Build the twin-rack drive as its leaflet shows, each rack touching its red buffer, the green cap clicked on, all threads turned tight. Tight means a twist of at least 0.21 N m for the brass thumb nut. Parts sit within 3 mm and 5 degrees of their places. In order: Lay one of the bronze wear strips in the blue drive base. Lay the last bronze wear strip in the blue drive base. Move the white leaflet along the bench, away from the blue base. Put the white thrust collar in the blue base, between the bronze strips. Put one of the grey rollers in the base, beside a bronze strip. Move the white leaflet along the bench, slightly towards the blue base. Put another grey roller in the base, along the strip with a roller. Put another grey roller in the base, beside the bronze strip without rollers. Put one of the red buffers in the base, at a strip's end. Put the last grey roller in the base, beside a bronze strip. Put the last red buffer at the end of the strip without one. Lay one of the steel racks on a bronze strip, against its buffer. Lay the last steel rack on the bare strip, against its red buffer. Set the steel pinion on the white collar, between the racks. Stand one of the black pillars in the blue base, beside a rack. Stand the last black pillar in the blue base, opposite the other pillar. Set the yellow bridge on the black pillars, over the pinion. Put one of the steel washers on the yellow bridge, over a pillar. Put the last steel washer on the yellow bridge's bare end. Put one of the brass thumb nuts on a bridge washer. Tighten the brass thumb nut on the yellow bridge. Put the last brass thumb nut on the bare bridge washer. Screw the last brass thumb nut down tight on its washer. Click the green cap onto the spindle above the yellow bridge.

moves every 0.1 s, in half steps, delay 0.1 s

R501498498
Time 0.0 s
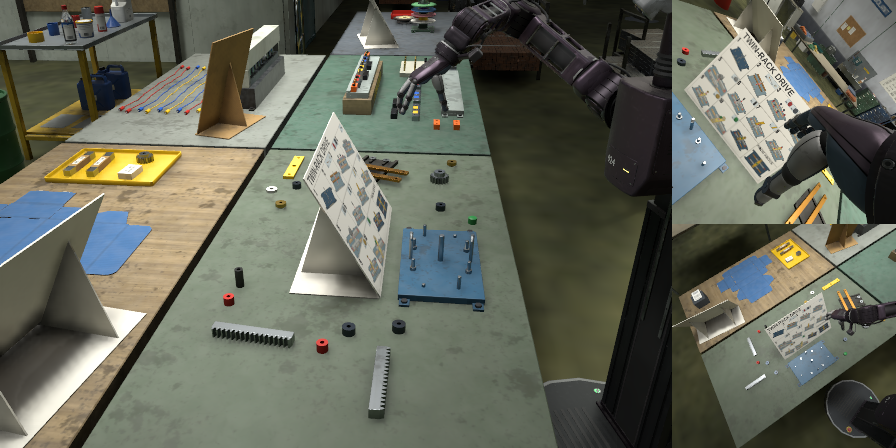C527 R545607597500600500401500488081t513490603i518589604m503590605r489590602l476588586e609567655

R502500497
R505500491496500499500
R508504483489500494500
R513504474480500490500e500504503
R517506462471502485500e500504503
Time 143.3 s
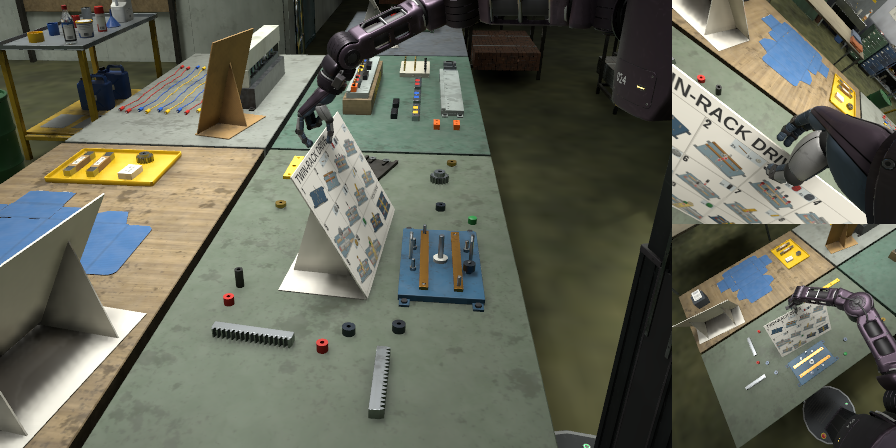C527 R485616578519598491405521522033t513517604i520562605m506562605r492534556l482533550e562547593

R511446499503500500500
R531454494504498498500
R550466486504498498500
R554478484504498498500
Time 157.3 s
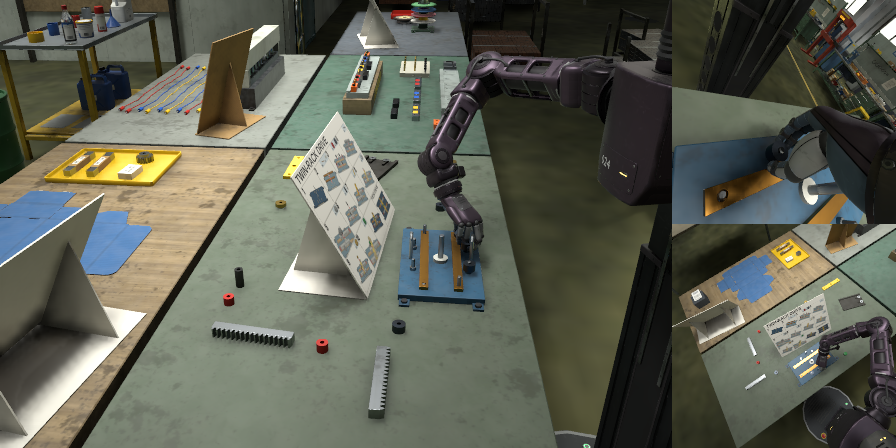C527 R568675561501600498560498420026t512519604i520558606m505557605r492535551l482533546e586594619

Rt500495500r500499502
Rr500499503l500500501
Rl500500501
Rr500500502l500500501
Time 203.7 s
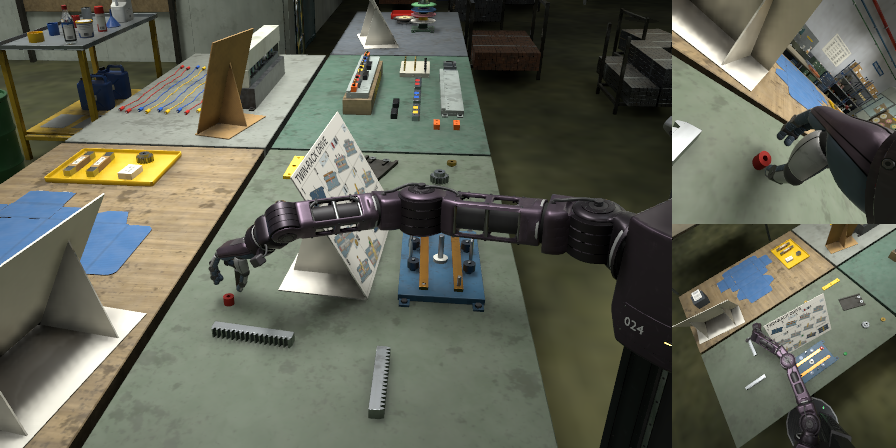C527 R440672519483598508410481539036t513515605i520564605m505564605r492534555l482533550e536633519

hold
hold
hold
hold
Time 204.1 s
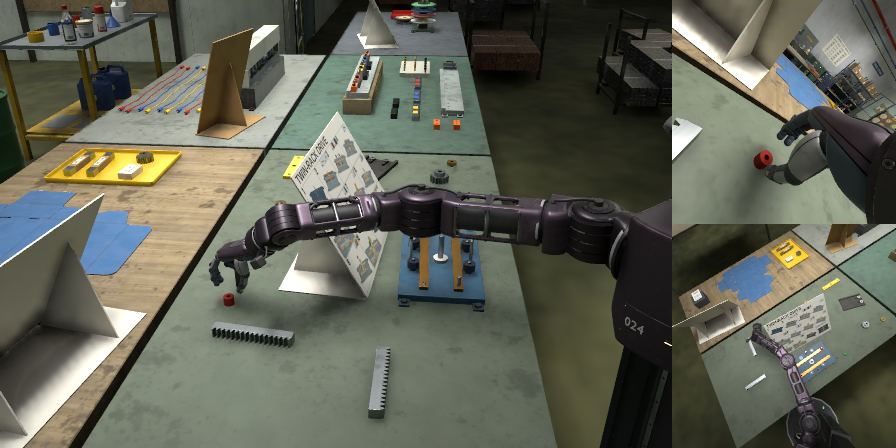C527 R440673519483598508410481539036t513515605i520564605m505564605r492534555l482533550e536633519

hold
hold
R503496500
hold
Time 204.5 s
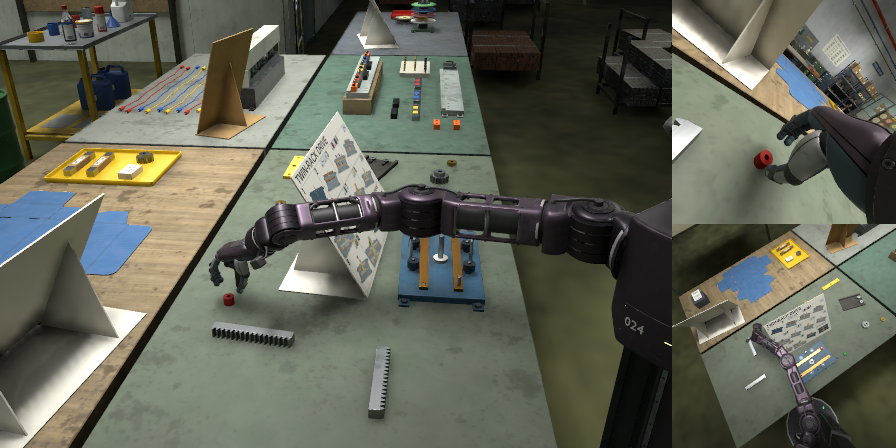C527 R440672519483598508410481539036t513515605i520564605m505564605r492534555l482533550e536633519

hold
R504498498
hold
R504504498
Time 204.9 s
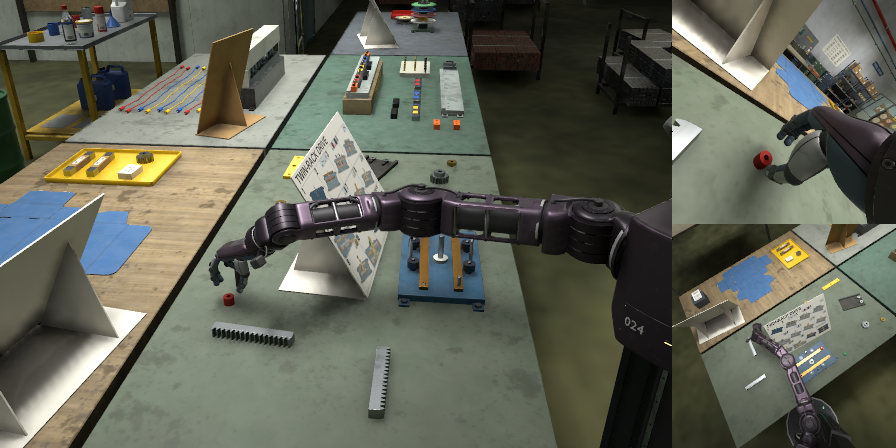C527 R440672519483598508410481539036t513515605i520564605m505564605r492534555l482533550e536633519

R504512498
R504522498
R502530497
R500532497t500511500i500489500m500489500
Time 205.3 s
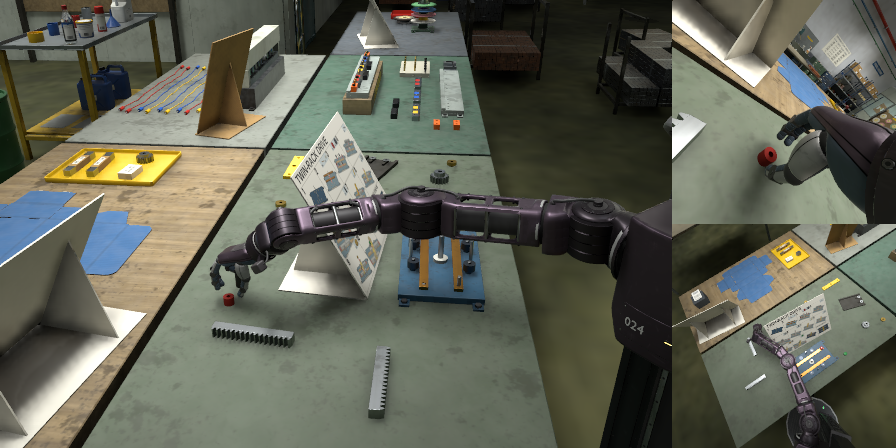C527 R440676519483598508410481539036t513515605i520564605m505564605r492534555l482533550e536635519

R498528499t500505499i499497499m500498499
R500518500t500503500i500496500m500496500
Rt500504500i500495500m500495500
Rt500503500i500496500m500496500
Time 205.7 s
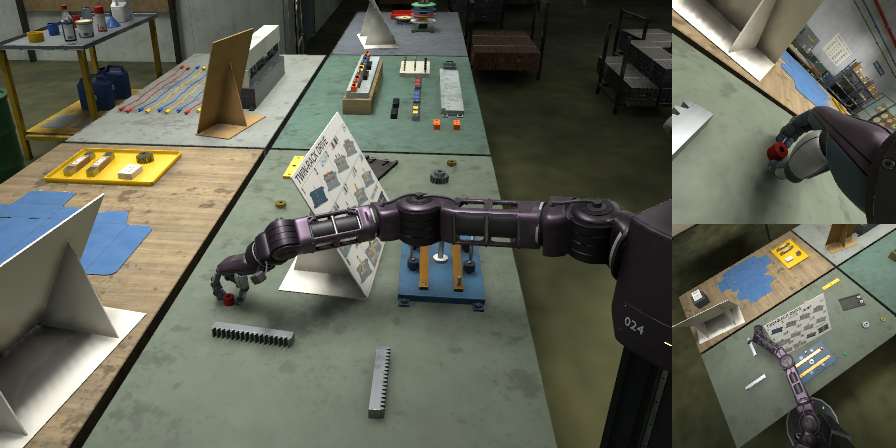C527 R440680519483598507410481539022t513522604i520557605m505557605r492534555l482533550e536637517

R502502501t500503500i500496500m500496500
Rt500504499i499498499m500498499
Rt500509497i499495498m500496498r500500498l501500498
Rt501514496i499493498m500494497
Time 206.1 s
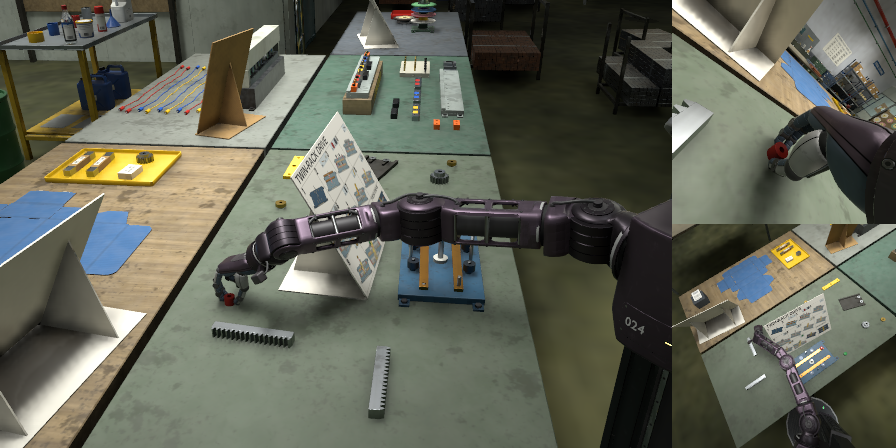C527 R440681519483598507410481539016t513525604i520554605m505554605r492534555l482533550e536637517

Rr500500497l501500498
Rl500500498
R501498498i499493498m499494498r500500498l500500498
R501488498r500500498l500500498
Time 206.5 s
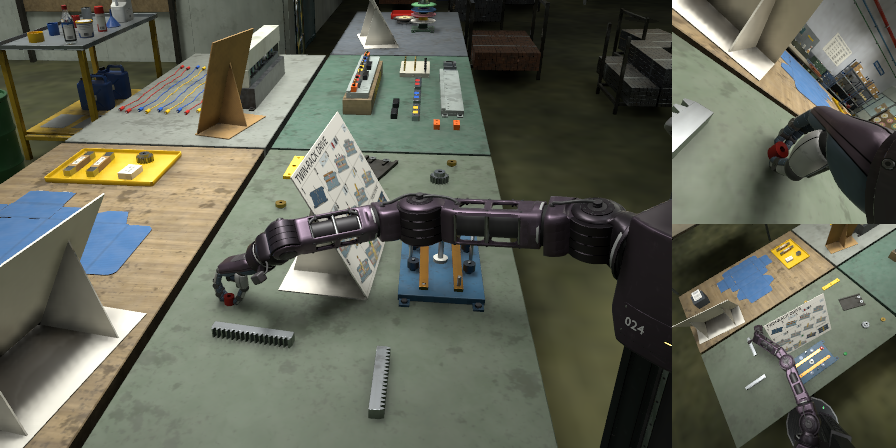C527 R440681519483598507410481539015t513526604i520553605m505553604r492534552l482533547e536637517

R503472500
R507442498r500500498l500501498
R515416494500496500500
R533402488500490500500t501512496i499494498m500495498r500500498l500501498
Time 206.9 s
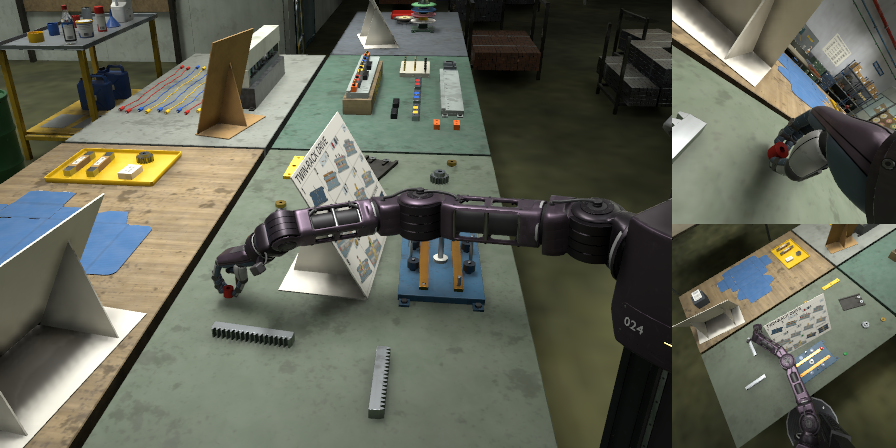C527 R440674519483598508410481539015t513525604i520553605m505553604r492534550l482534545e536635518

R553406481500484500500
R579428471500476500500t501511497r500501499
R599454461500468500500l500501499
R616478456500462500500r499501499
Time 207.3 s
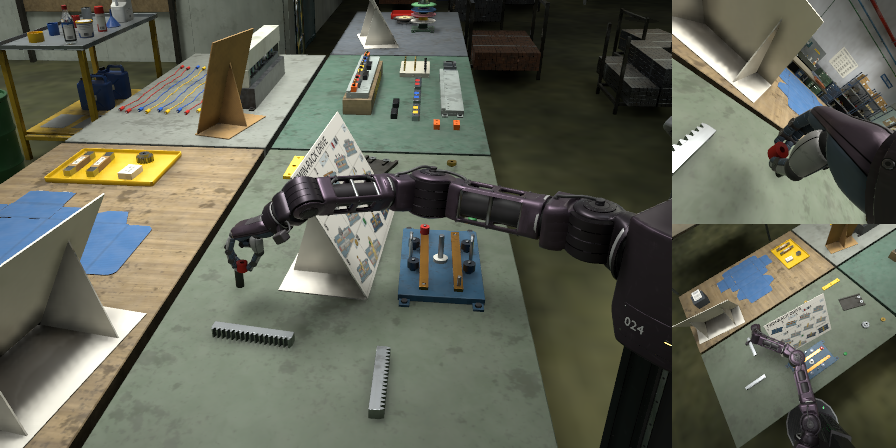C527 R454657513481598505405480524015t513525604i520553605m505553604r492534548l482535543e545629535

R624492453498460499500t501512497
R625498451500460497500
R624500450500458497500r500501499
R625502448500458497500
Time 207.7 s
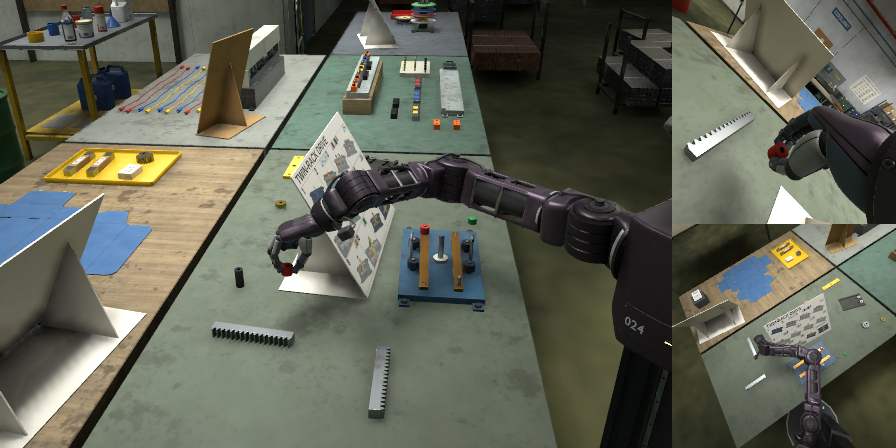C527 R478655504479598500402479497015t513525604i520553605m505553604r491535547l482535543e558629550

R621502450498460496500t500510497i499495499m500496499
R606500456498464496500r500501500
R587500464500470497500t500509497m500497499
R561502474500480497500i499495499
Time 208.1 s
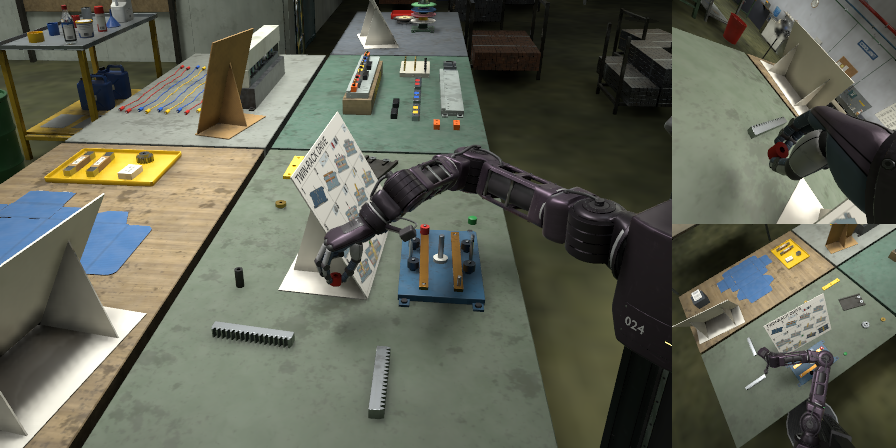C527 R499655496481598496405480474015t512525604i520553605m505553605r492536547l482535543e569628558

R539502483500486497500t501508498i499496499
R519502489
Rt501506498m500497499
hold
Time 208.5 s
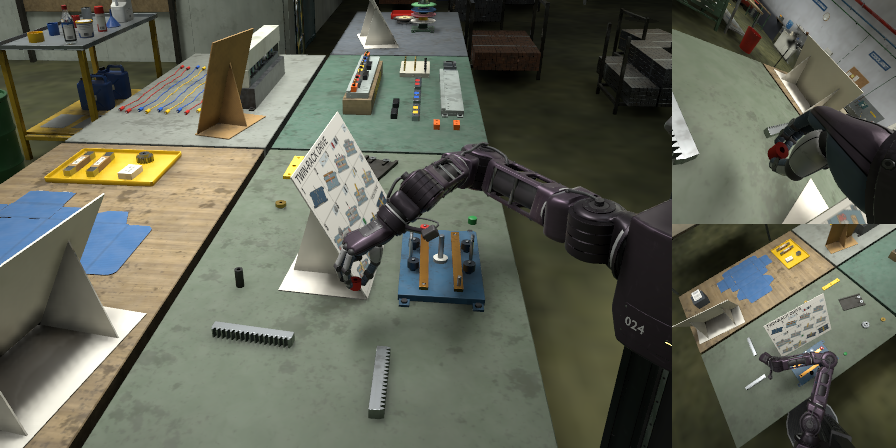C527 R504656494482598494407481468016t512525604i519553605m505553605r492536547l482535543e571628559

hold
Ri500497499
Rt501508498i500496499
R498500499
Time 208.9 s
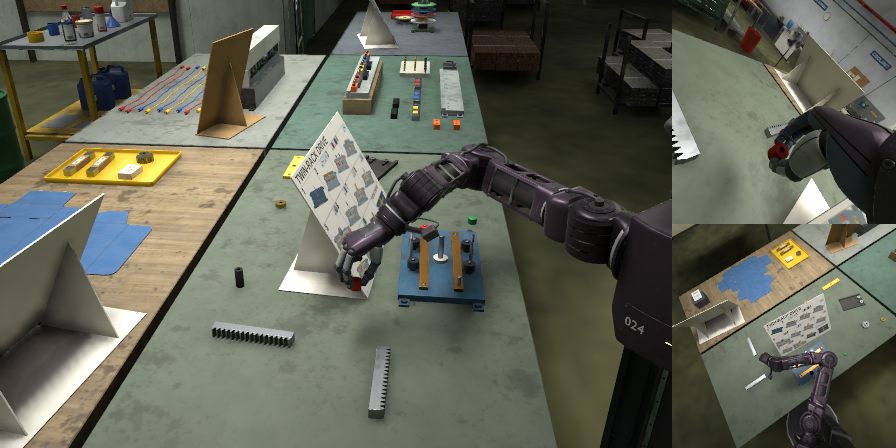C527 R504656493482598494407481468016t512525604i520553605m505553605r492536547l482535543e571628559

Rt501509498i499495499m500496499
R500500497
hold
Rt501508498m500497499
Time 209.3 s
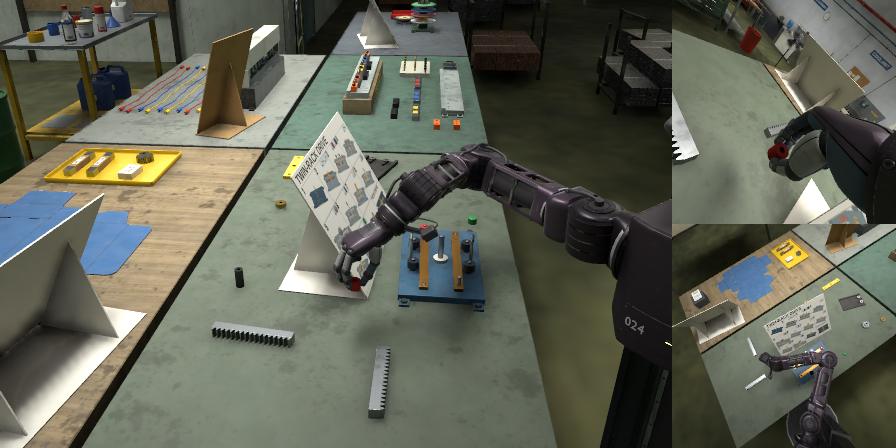C527 R503656493482598494407481468016t512525604i520553605m505553605r492536547l482535543e571628559

Ri500496498
R501496498t501507499i500496499m500498499
R501486498t501506499i500497499l500499501e502486501
R501470498r500500501e502470501
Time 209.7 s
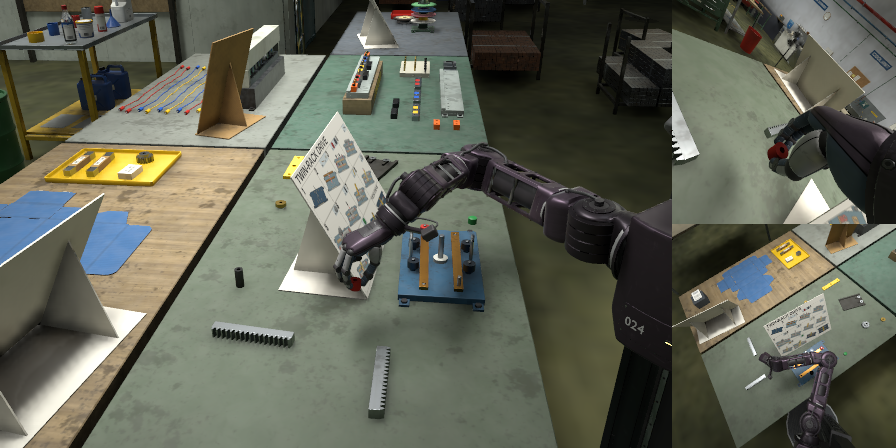C527 R503655493482598494407481468016t512525604i520553605m505553605r492536547l482535543e571627559

R501456498e502456501
R501444498e502450501
R501438498t501505498r500499501l501500501e500448500
R500442497t501505499m500498500e500448500
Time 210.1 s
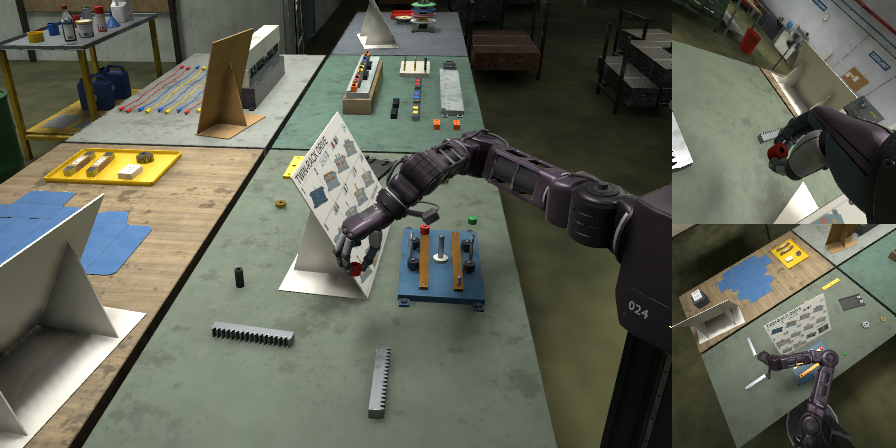C527 R503646494482598494407481469016t513525604i520553605m505553605r492536548l481534544e571620559

R500448497e500450500
R500452497t500506498e502452501
R502454497t500507498m500498499e502454501
R502454497i499496499m500497499e502454501
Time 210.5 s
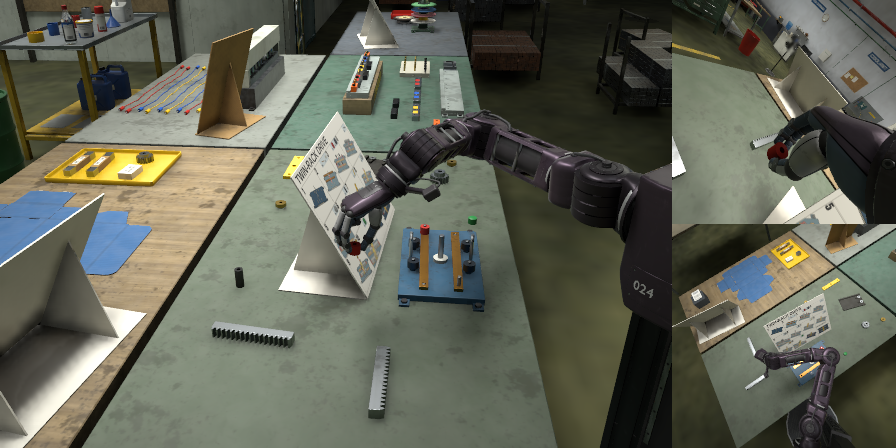C527 R503635493482598494407481468016t512525604i520553605m505553605r492535549l482535544e570608559

R501452498t501507499e502452501
R501456498e503452502
R501468498e505456504
hold
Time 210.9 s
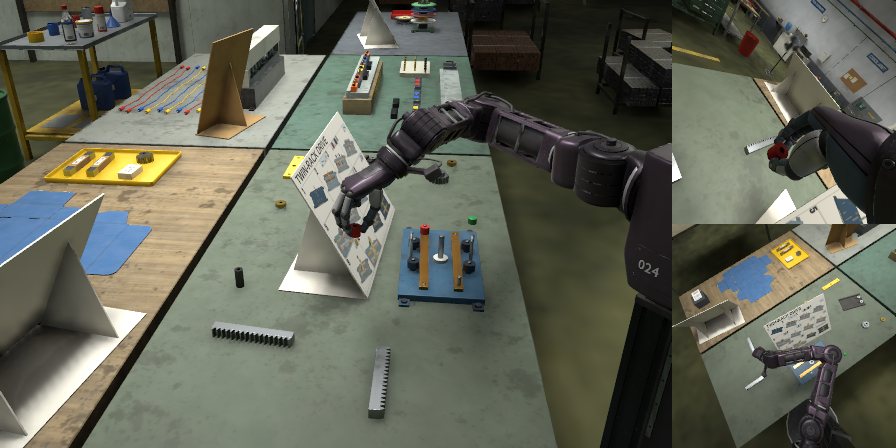C527 R503626493482598494407481468016t513524605i520553605m505553605r492535549l482535544e571599559

Rt501506498i499497499
Rt501505499
Rm500498499r500500501l500500501
Rl500499501
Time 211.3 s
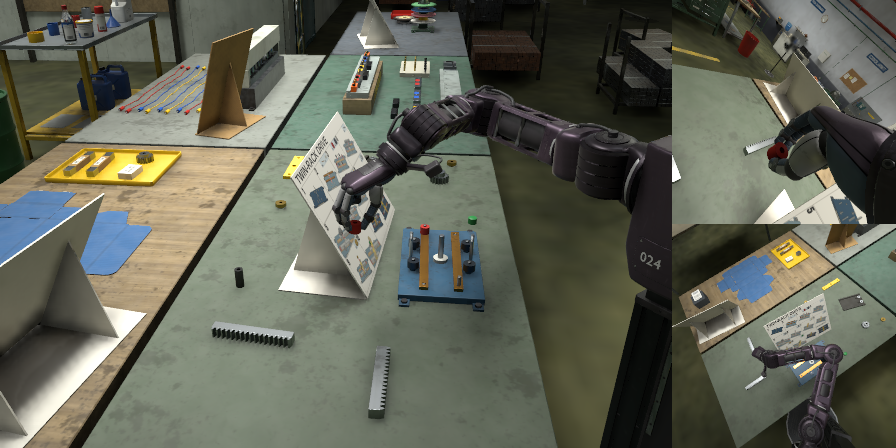C527 R503626494482598494407481468016t513524605i520553605m505553605r492535549l482534545e571598559

Ri500498500r500500501
R506500499500498500500m500499500
R515506504500496500500
R532516515500490500500
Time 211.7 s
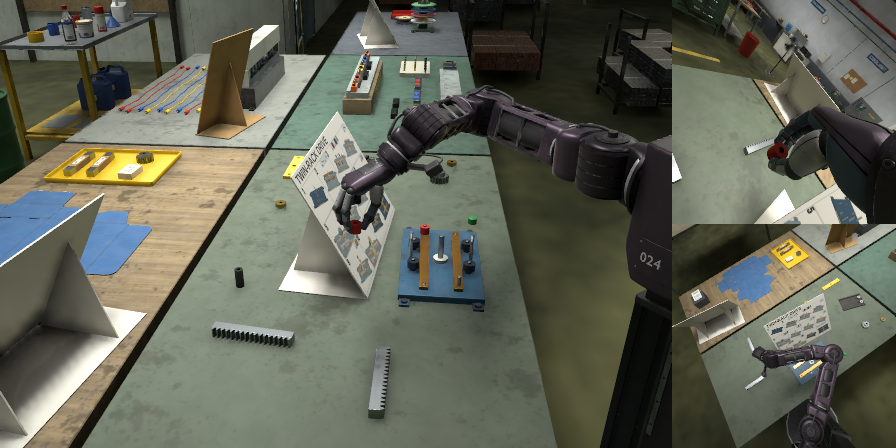C527 R504627494482598494407481467017t513524605i520554606m505554606r492535550l482534545e572598559

R555528528500484500500
R577540541500478500500t500504499r500500501l500500501
R596550550500472500500t500503499
R606554556500468500500t500502499r500499502e640486526
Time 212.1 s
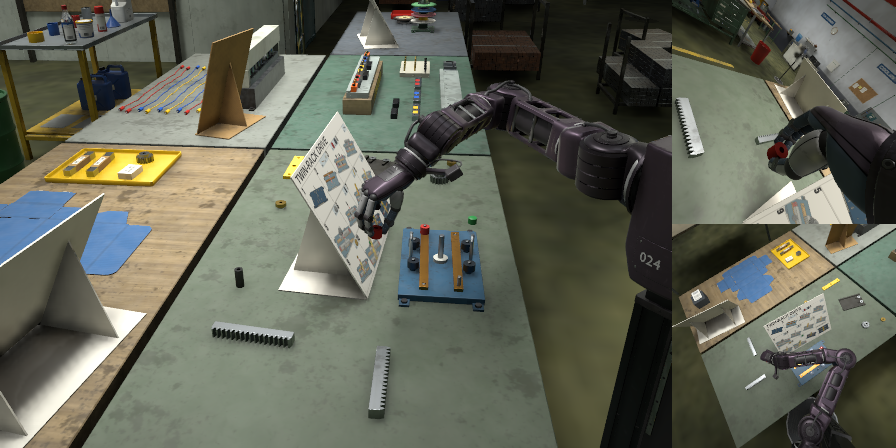C527 R518634501483598492413481455017t513524605i520554606m505554606r492535551l482534546e590596566

R609556558500466500500l501500501e644480514
R609558558498466499500t500504499e641480502
R608560560500466497500t500507499i500497499m500498499e631498492
R599558555501470498500t501508498i500496499m500497499r500501498l500500499e619532484
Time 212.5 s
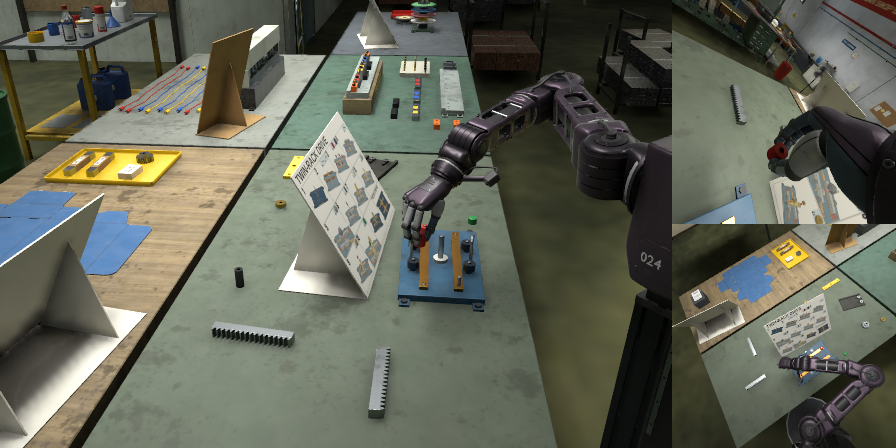C527 R540646514485598488425481436017t513524604i520553606m505553605r492534552l482533547e618593567

R590554548498470499500l500500498e597538480
R577556538498474499500e556482483
R557566527498480499500t500506499r500500499l500501499e519468492
R536576518501488498500t500504499i499497499e494486501
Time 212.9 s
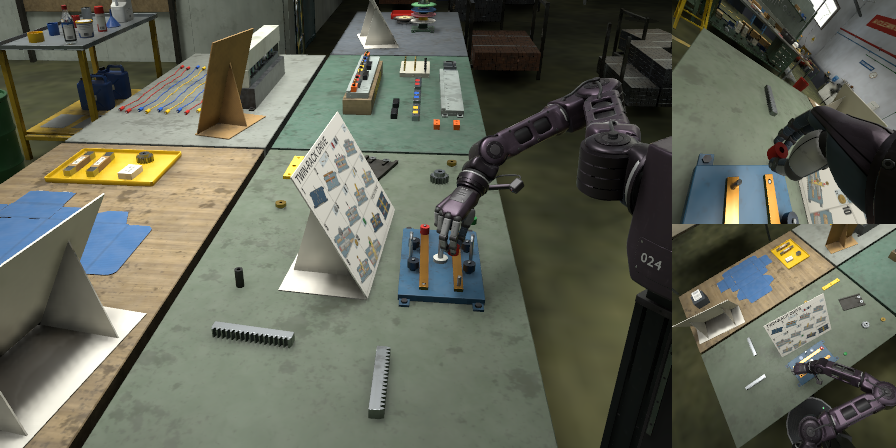C527 R556657522487598485437480425016t513525604i521553606m505553606r492535550l482534545e632593564

R517566508e483512505
R506546502m500498499l500500501e479502507
R501522498t501505499r500500501
hold
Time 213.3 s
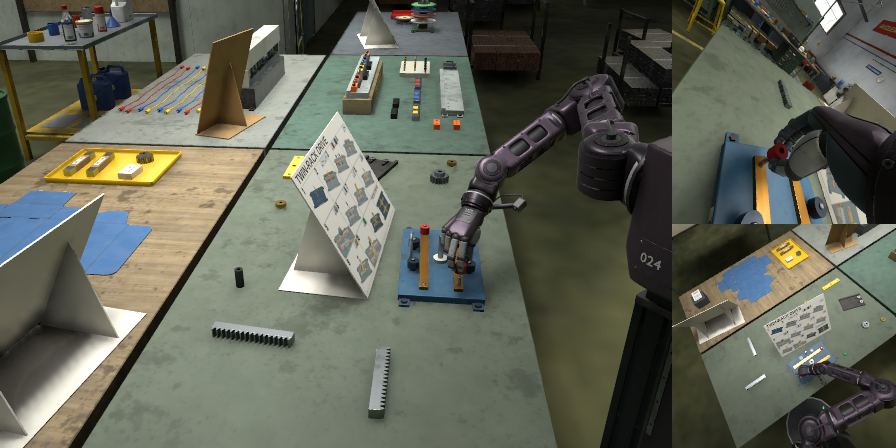C527 R558667523488598484439480423016t513524604i520553605m505553605r492535550l482534545e630595565

hold
hold
hold
hold
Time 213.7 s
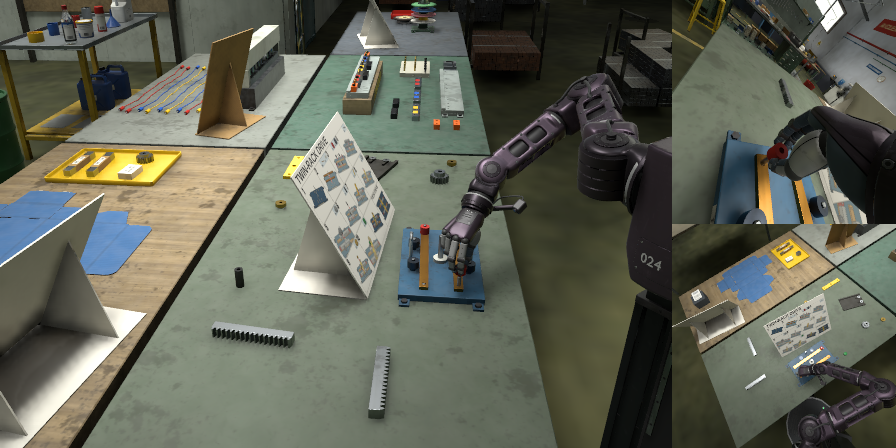C527 R558668523488598485439480423016t513524604i520553605m505553605r492535551l482534546e629594565

R497500498
hold
hold
hold
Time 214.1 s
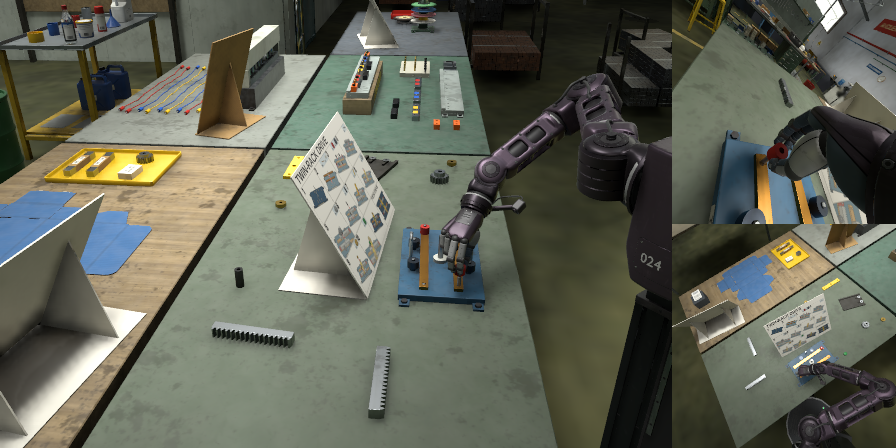C527 R557668523488598485439481423016t513524604i520553605m505553605r492535551l482534546e629594565

R499500494502500497500
R498504493505500494500
R498506493506500492500
R498506496505500494500
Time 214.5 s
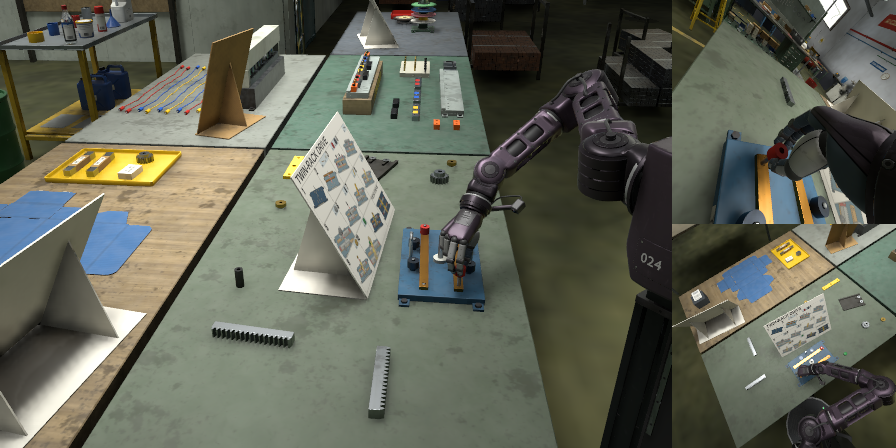C527 R557668523491599487439484423016t513524604i520553605m505553605r492535551l482534546e625591566

R500506497
R500506497501500498500
R500506497
R500506497
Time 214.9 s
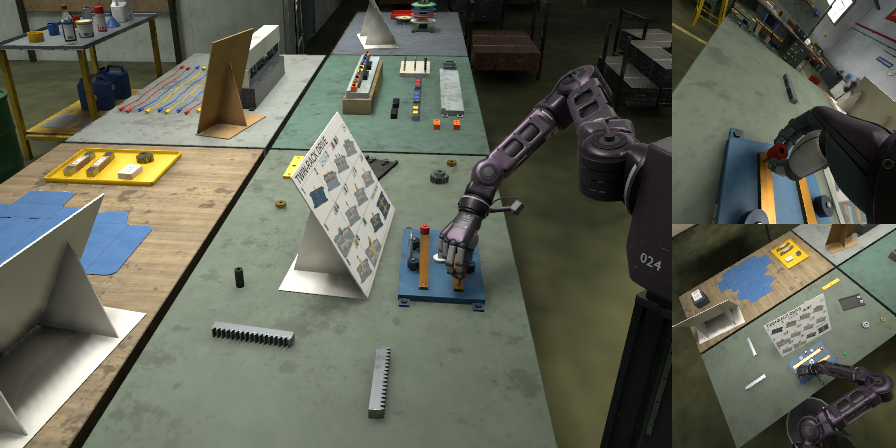C527 R557670523493599488438486422016t513524604i520553605m505553605r492535551l482534546e623591566

R498506496
hold
hold
R500498497
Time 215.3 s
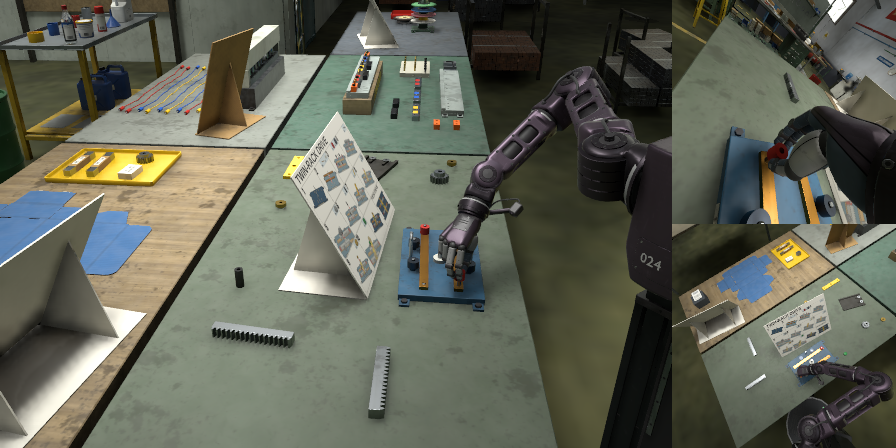C527 R557670523493599488438486422016t513524604i520552605m505553605r492535551l482534546e622591567

hold
R500504497
R500512497
R500518497t500503500i500499500m500499500
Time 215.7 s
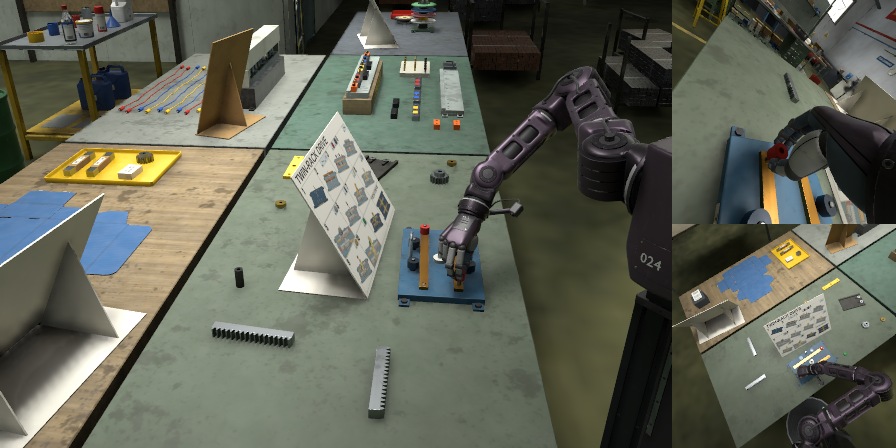C527 R557671523493599488438486422016t513524604i520552605m505553605r492535551l482534546e622592567

R500520497500500503500t500499500i500499500m500499500
R501518496t500498500i500502500m500502500
Rt500496500i500504500m500505500
R500502497t500492500i500510500m500510500r500500501l500500501
